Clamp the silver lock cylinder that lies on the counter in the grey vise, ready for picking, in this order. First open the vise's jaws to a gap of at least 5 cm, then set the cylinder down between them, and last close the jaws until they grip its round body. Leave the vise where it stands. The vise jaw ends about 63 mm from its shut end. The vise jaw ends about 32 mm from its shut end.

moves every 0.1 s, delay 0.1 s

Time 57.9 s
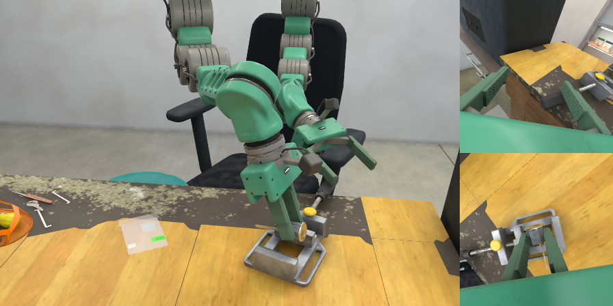C526 R527610392532593482450501414027e487567494 L566610447548532418414501449104e552600591

R499500500
hold
hold
R500502500 Le500494501
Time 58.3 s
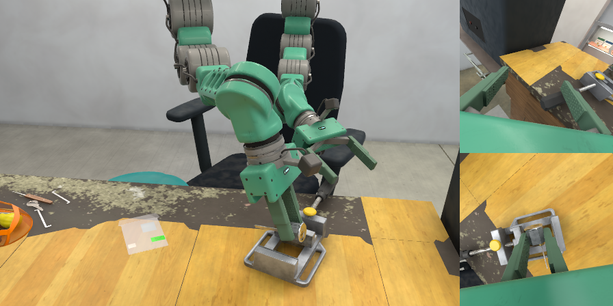C526 R527610392532593482450500414027e487568494 L566610447548532418414501449104e552600591

R500506500
R500513499
R501520499500499500500
R501520499
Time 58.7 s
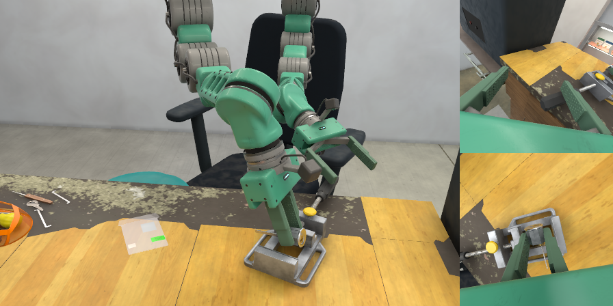C526 R527614391532593482450501414027e487568494 L566610447548532418414501449104e552598591

R501517499499499500510
R500511499499500500508
R500507500
R500503500
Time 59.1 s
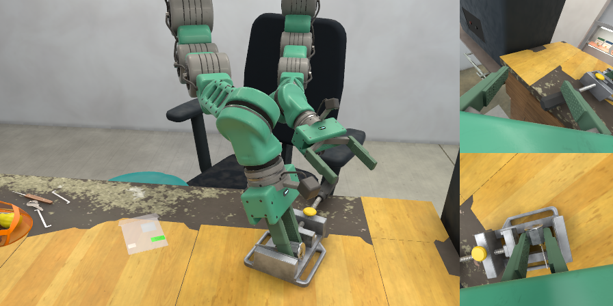C526 R527620391532593482451500413027e487571494 L566610447548531418414501449104e552598591

hold
hold
hold
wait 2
R500496500
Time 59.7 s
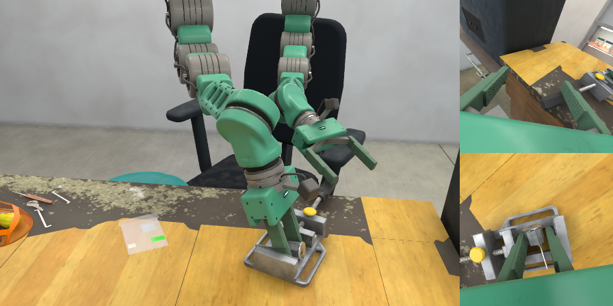C526 R527621391532593482450500413035e487571495 L566610447548531418414501449104e552598591

R500491500500500500540
R500479500500500500540
R499470500501502500540
R498467498502509501540
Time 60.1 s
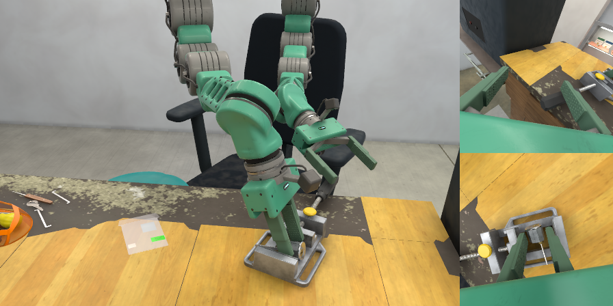C526 R527615391532593482450500413036e487570495 L566610447548532418414501449104e552598591

R496473496504518502540
R495485495505529504540
R493493494506538504533e509494498 Le500499500
R492500494505542504500e510498498
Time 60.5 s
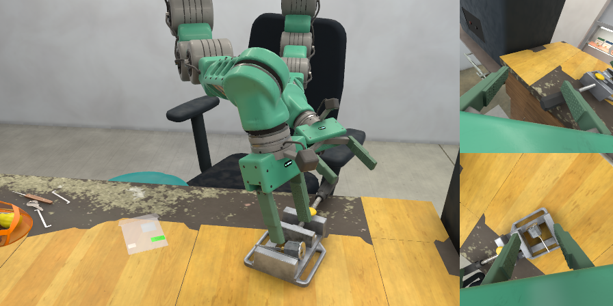C526 R526606390525595479432502427064e489563494 L566610447548531418414501449104e552598591

R491501493503544503500e510496498
R491499493501545503500e511498498 Le500497500
R491500493499545503500
R491500493497545502500
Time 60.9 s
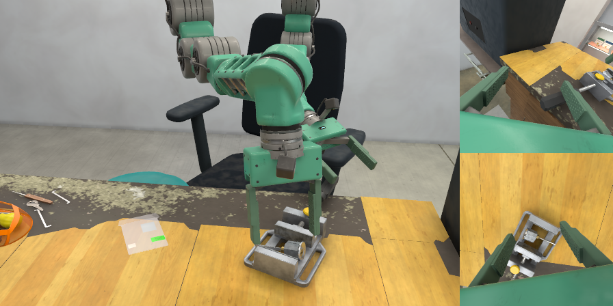C526 R523606387507597475402501478088e493561493 L566610447548531418414501449104e552597591

R491500494495543502500 L499499500500500498500
R492501495494536501500e506493500 L498498500499501496500e499506501
R495504496495528501500 L497496501499501494500
R497511498496517501500 L497495502498500493500
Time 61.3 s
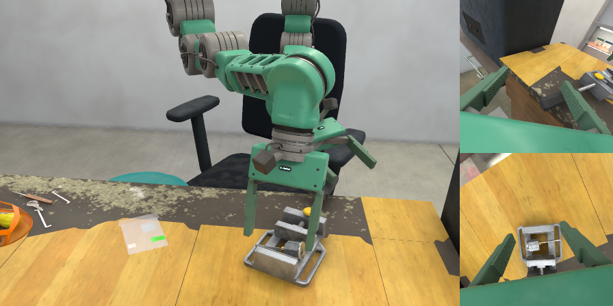C526 R519607385487595471408500540088e497558492 L565609447549529418413503450104e551598591

R499518499 L496493501498500492500
R499525500 L496494501498500492500
R500526500500500500460 L496495502498501491500
R500520500500500499460 L497495502498500492500
